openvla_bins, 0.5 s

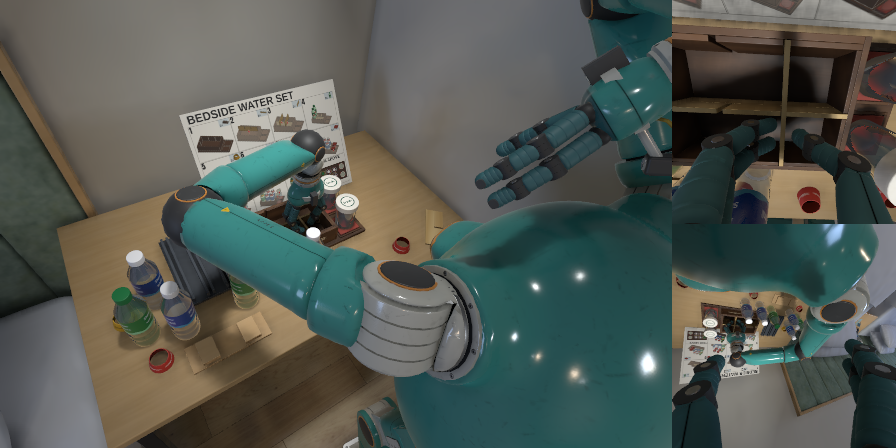R 185 -66 416, -69 41 60, -44 42 -80, 126, tips 0 -75 146, 12 74 147, -12 74 147. L -78 -3 944, -8 66 75, 84 -36 41, 16, tips 0 17 145, 12 -16 147, -12 -16 146. Base. Camera 775, 9 -66 -75

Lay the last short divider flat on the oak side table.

128 128 128 128 128 128 255 128 128 128 128 128 128 128 128 128 127 132 132 128 128 128 18 128 125 128 128 132 128 128 131 128 128 128 128
